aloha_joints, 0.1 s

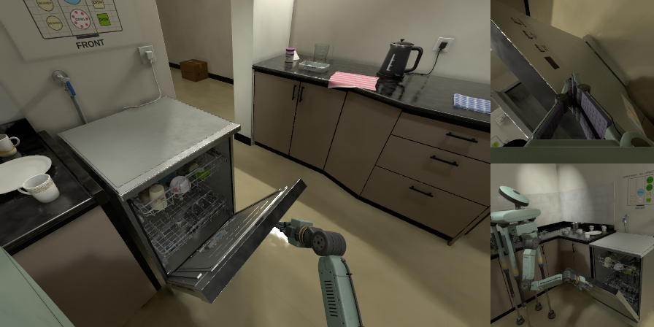R joints 72 29 -92 114 56 -64 -91, 715 180 645, 38 68 -63, -70 -23 -68, 0. Torso joints 602. Base. Head 32 39. Camera 229 45 1343, 66 41 -63, 52 -85 0
[1.249, 0.511, -1.598, 1.982, 0.979, -1.123, -1.582, 0.00, 0.602, 0.000, 0.000, 0.000, 0.550, 0.679]

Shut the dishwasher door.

[1.072, 0.491, -1.504, 2.028, 0.852, -1.116, -1.402, 0.00, 0.603, 0.000, 0.000, 0.000, 0.550, 0.679]
